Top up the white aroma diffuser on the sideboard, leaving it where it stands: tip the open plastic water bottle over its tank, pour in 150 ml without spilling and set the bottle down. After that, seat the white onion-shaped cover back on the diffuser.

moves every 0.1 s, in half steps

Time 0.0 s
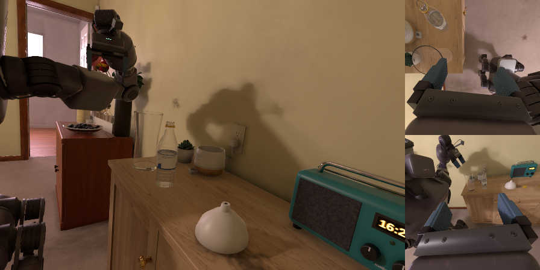C510 R346474309568507573573501432094e281551265 L422487427521591464413501451094e407500510

hold
L506502483505502504500
L514504456512504508500
L524506427518506513500
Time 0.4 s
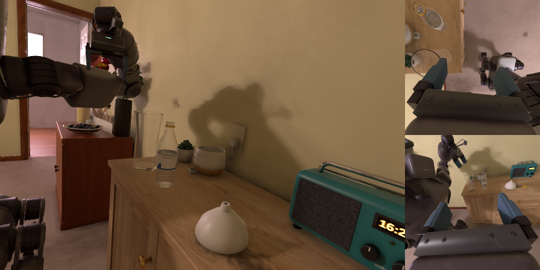C510 R346474309568507573573501432094e281550265 L423488423518593467412501453094e411496508

L529508407520506518500
L530512399519506520500
L531514397515506520500
L532516396509504522500
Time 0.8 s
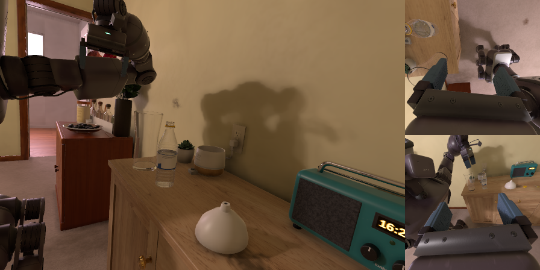C510 R346474309568507573573501432094e281551265 L429490403504598480410495456094e431479492

L530516395504502524500
L529520394500502524500
L529522394495500524500e557488414
L529526392490498526500e549496421
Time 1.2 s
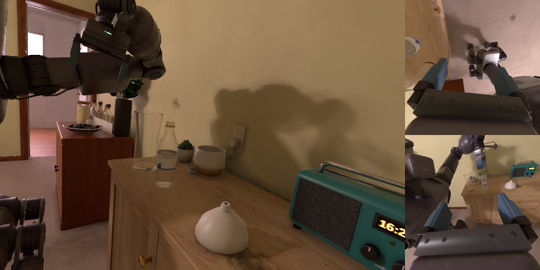C510 R346474309568507573573501432094e281550265 L436495379484597480412477457094e444474473

L528528391485496526500
L527530393478492527500
L525532392473490529500
L527536393469486532500
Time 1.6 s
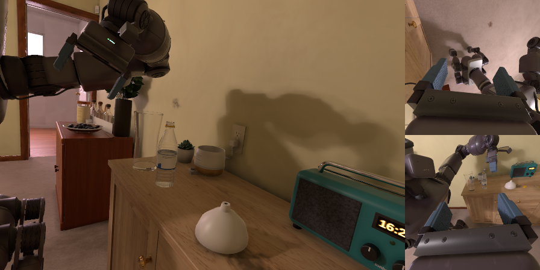C510 R346474309568507573573501432094e281550265 L442501357467588465421454459094e451472459

L527540393467484533500
L526544395462482533500
L527546398458478533500
L530550406456474532500e515504460
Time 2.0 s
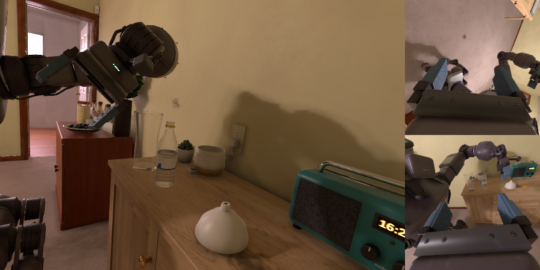C510 R346474309568507573573501432094e281550265 L447511335454566440441427465094e455473449

L532554415458472528500e514504458
L534554430460468519500e511508463
L535558450468462507500e508512479
L537558469475458497500e505514489
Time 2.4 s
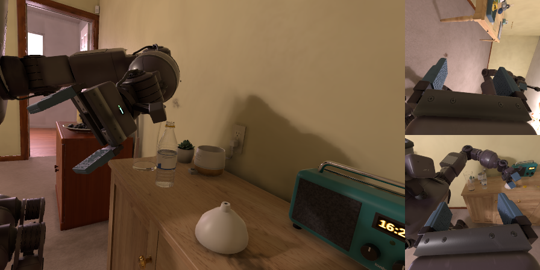C510 R346475309568507573573502432094e282551265 L452522323461545419455414474094e457474441

L532548489485462490500e503510499
L525534503495470487500
L516522512504476487500
L513512515505480485500
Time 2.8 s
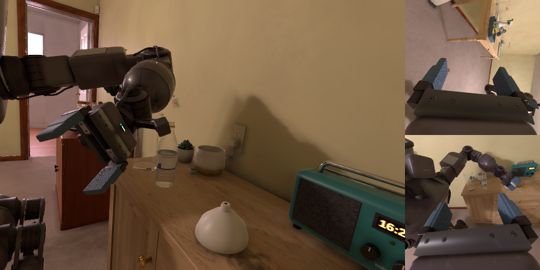C510 R346474309568507573573502432094e281551265 L458530322486543411454417467094e457475442

L512508517505482485500
L512512517504482487500
L512512517506482487500
L511512519507482486500
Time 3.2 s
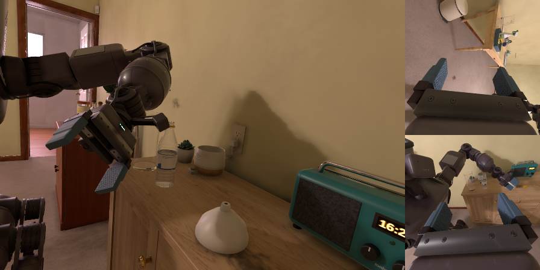C510 R346474309568507573573502432094e281551265 L460532326501547412451423459094e456471443

L512508521507482486500
L510510525509480486500
L508510524511482487500e492482503
L507508523511482487500
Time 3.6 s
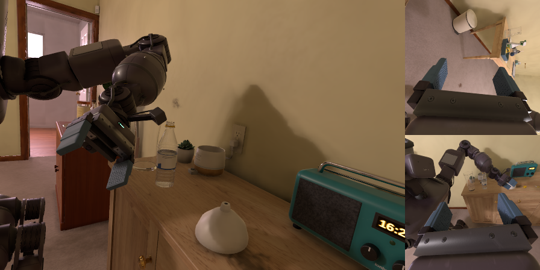C510 R346474309568507573573501432094e281551265 L461533330515550415450429450094e454465443

L508510524511482487500
L511510536513474482500
L515514561522460473500
L517516586527448466500
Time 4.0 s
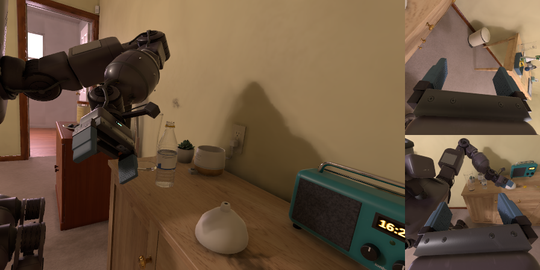C510 R346474309568507573573501432094e281551265 L464536340542556429455445430094e452462444

L516516596530440465500
L513516602532438466500
L510514604533438469500
L506514607532436471500e497474432
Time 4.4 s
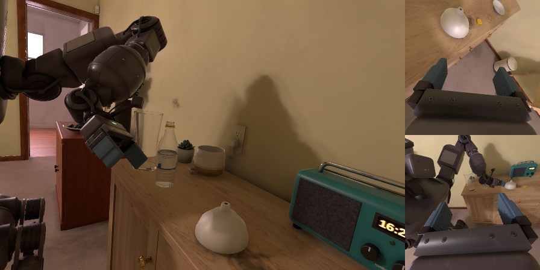C510 R346474309568507573573501432094e282551265 L466539358574555462476468408094e450454436

L505512611530434474500e506502441
L501514614528432478500e516524457
L496514615527432480500e514524456
L492514614527432482500e513520455
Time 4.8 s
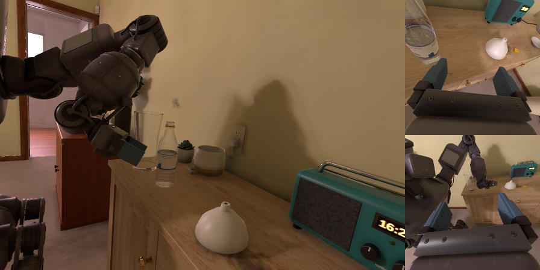C510 R346474309568507573573501432094e281550265 L466542384589543517524490403094e452457427

L492516609525432485500e507516457
L491514598520438490500e505510467
L489512583517448493500
L491508556510464494500
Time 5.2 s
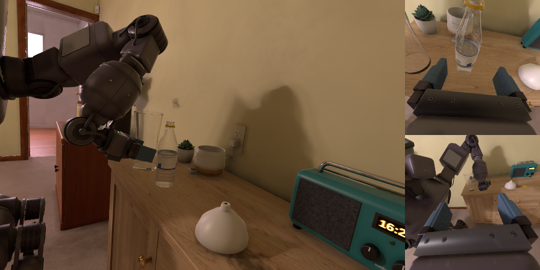C510 R346474309568507573573501432094e282550265 L464544401578533553557499418094e453459421

L497506525
L500502504
L500500500
hold
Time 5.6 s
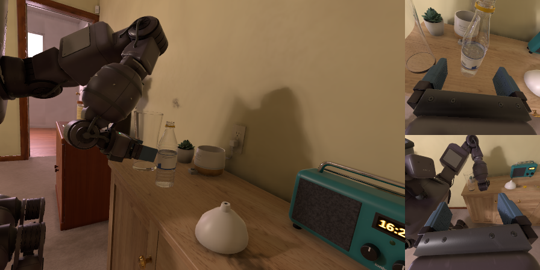C510 R346474309568507573573501432094e282551265 L464545405574531560563499422094e454460420

L509506509
L524516520
L537524533502498501500
L544526539
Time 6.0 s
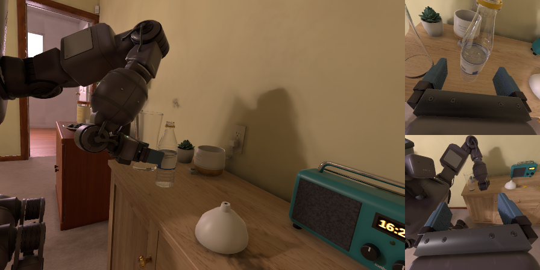C510 R346474309568507573573501432094e282551265 L469549409574531560563500423094e455461424

L545528539
L544526539
L539524534
L530518525499500502500
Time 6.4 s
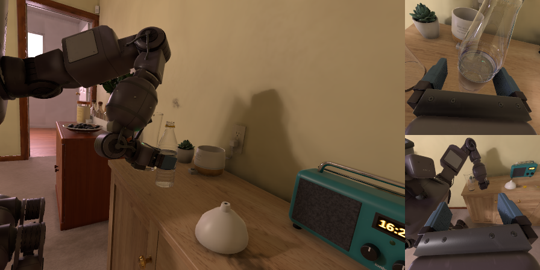C510 R346474309568507573573501432094e282551265 L478554417574530560563501423094e455464430

L519512516
L508504506
hold
hold
L500500500500500500495
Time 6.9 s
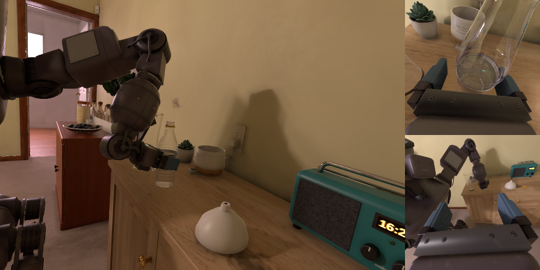C510 R346474309568507573573501432094e282551265 L479555418573531560563501423094e456465432

hold
hold
L500500500500500500495
hold
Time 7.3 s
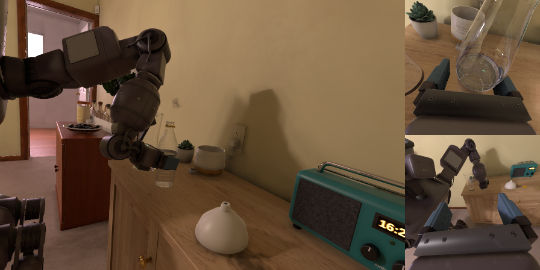C510 R346474309568507573573501432094e282551265 L480555418573531560563501423084e456465432

L500500500500500500495
hold
L500500500500500500495
hold
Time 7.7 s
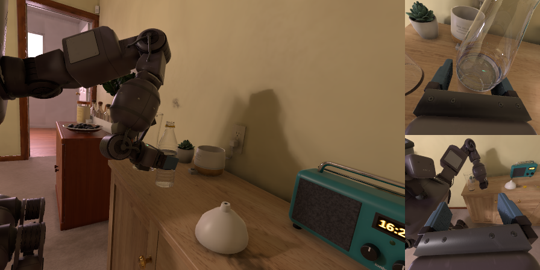C510 R346474309568507573573501432094e282551265 L480555418573531560563501423074e456465432

L500500500500500500495
hold
L500500500500500500495
hold
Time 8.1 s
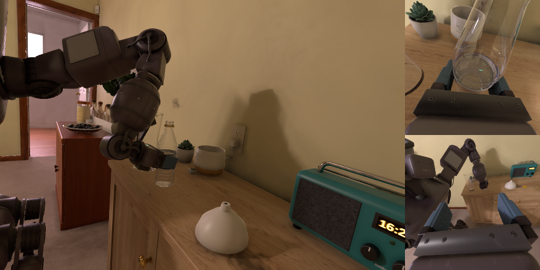C510 R346474309568507573573501432094e282551265 L480555418573531560563501423065e456465432

L500500500500500500495
hold
L500500500500500500495
hold
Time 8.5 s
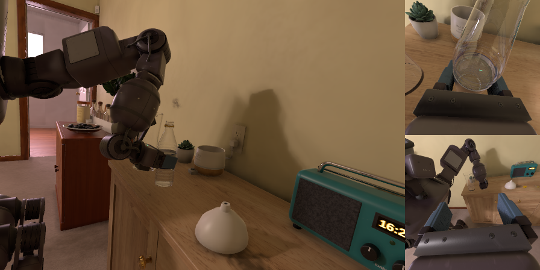C510 R346474309568507573573501432094e282551265 L480555418574531560563500423060e456465432

L500500500500500500495
hold
L500500500500500500505
hold
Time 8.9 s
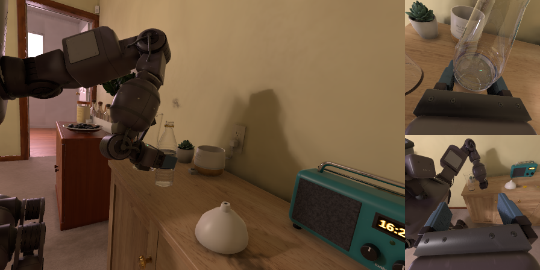C510 R346474309568507573573501432094e282551265 L480555418574531560563500423059e456465432

hold
L504488502497498501505e497506539
L505478503493498501500e490510571
Re500500500 L507470503489498499500e490500568
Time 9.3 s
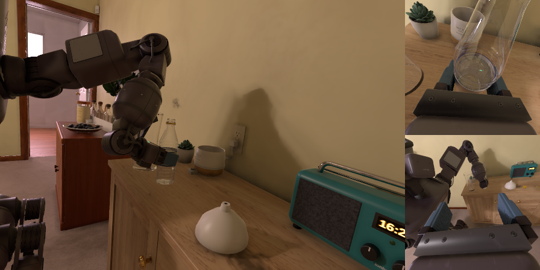C510 R346474310568507573573501432094e281550265 L480552419573534560564498423058e455466440

L510474503488498501500e485486537
L519480498483496503505e481468522
L526482501477494502500e476454508
L529484509473494500500
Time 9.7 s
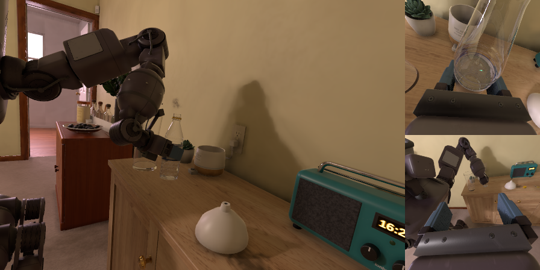C510 R346474310568507573573501432094e282550265 L484548419571542557566489426057e451460445

L535490506470492503500
L539494503465492503500
L535492506463492504500
L533494505463492504500
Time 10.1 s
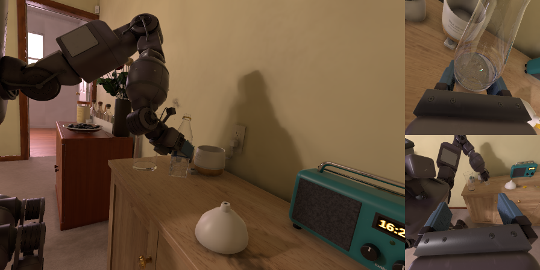C510 R346474309568507573573501432094e282550265 L491547420567555549570475433057e445450445

L532498502464490505500
L532500502464490505500
L532498502463492504500
L532498502463492504500
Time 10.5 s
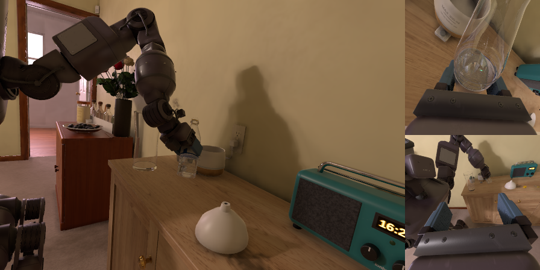C510 R346474309568507573573501432094e282551265 L499547421561571535575460448057e441445447

L534500503463492502500
L534502503465492503500
L535502501463492504500
L535502501463492504500
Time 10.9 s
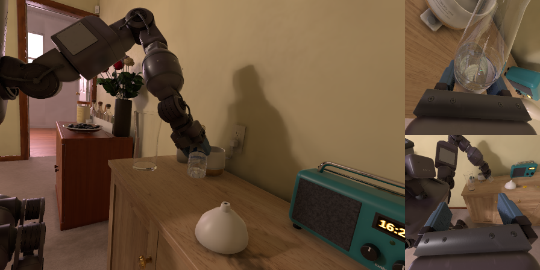C510 R346474309568507573573501432094e282551265 L506548421558580519579451464057e439444451

L539504503463492504500
L540506504464492505500
L541508502467492504500
L540508504470492503500
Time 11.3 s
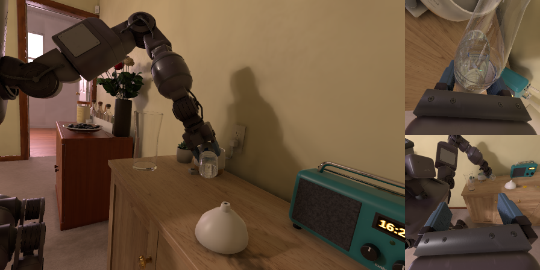C510 R346474309568507573573501432094e282551265 L513549422555584504582447479057e439447453

L538506505475494501500
L530502503482496500500
hold
hold
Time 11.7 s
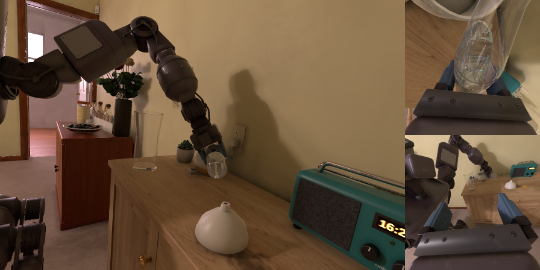C510 R346474309568507573573501432094e282551265 L519550422554584494583446489057e441449455

L498498499
hold
hold
hold
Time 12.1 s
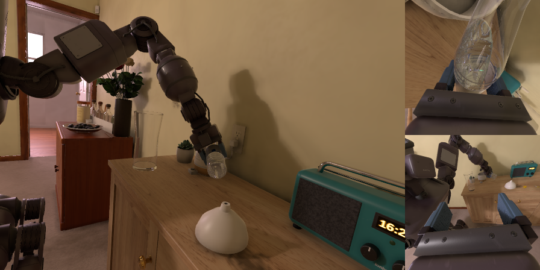C510 R346474309568507573573501432094e282551265 L519550422554584495583446488057e441449455

hold
hold
hold
hold
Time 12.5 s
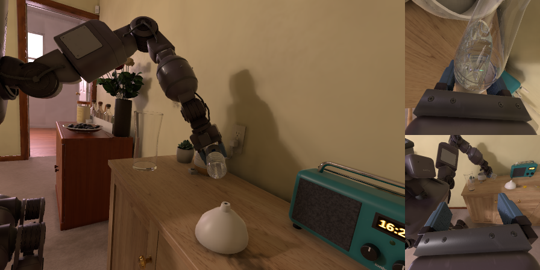C510 R346474309568507573573501432094e282551265 L519550422554584495583446488057e441449455

hold
hold
hold
hold
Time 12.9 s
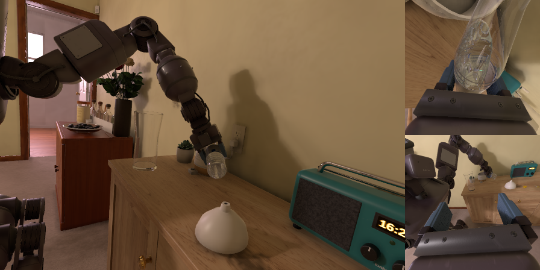C510 R346474309568507573573501432094e282551265 L519550422554584495583446488057e441449455

hold
hold
hold
hold
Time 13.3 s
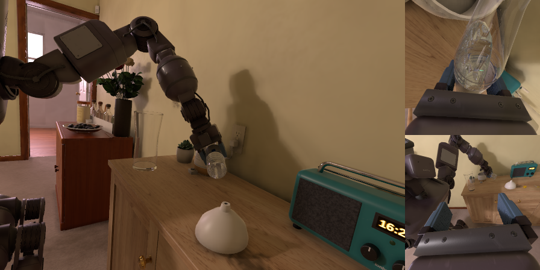C510 R346474309568507573573501432094e282551265 L519550422554584495583446488057e441449455

hold
hold
hold
hold
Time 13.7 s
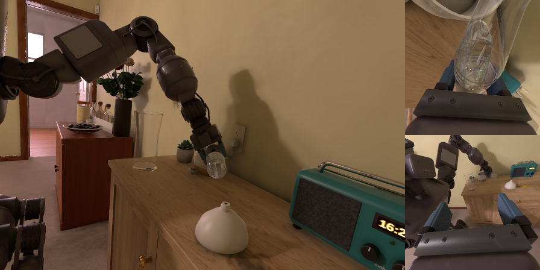C510 R346474309568507573573501432094e282551265 L519550422554584495583446488057e441449455

hold
hold
hold
hold
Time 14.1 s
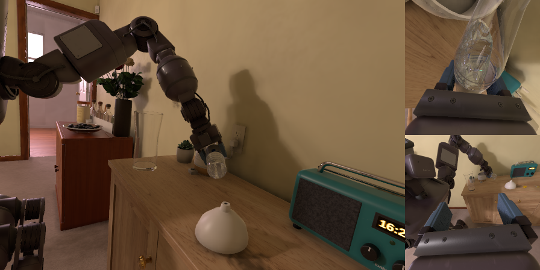C510 R346474309568507573573501432094e282551265 L519550422554584495583446488057e441449455

hold
hold
L499492497484500501500
L499484493469500501500
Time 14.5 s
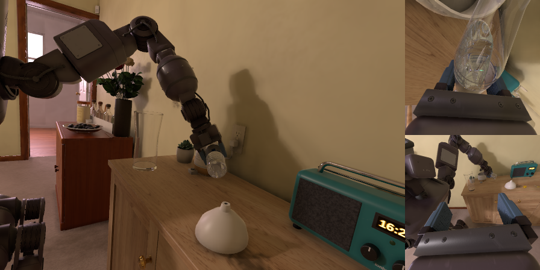C510 R346474309568507573573502432094e282551265 L519550422553584489584446492057e441449455

L501478494466500497500
L499480497472500498500
L498486499480500499500
L498490499487500500500
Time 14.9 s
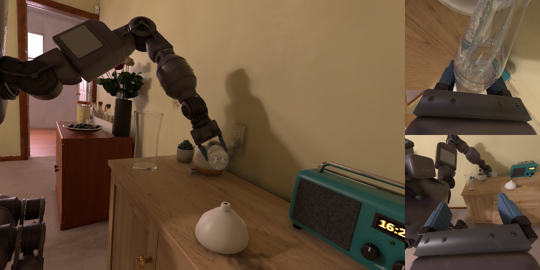C510 R346474309568507573573501432094e282551265 L519546421555580474583444502057e438448459

L498494499
L499496497498500499500
L500498500498500499500
L500496500496500500500
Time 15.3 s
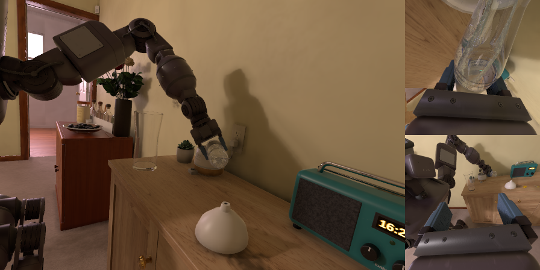C510 R346474309568507573573502432094e282551265 L519546421555579472583444503057e437449461

hold
L498496499
L498496499498500499500
hold
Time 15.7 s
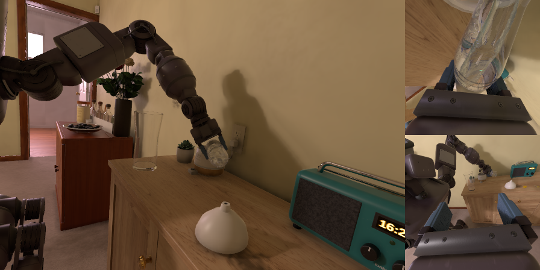C510 R346474309568507573573502432094e282551265 L519545421555578471583444505057e436450463

L499494502496500500500
hold
L498496499
L500496500498500499500
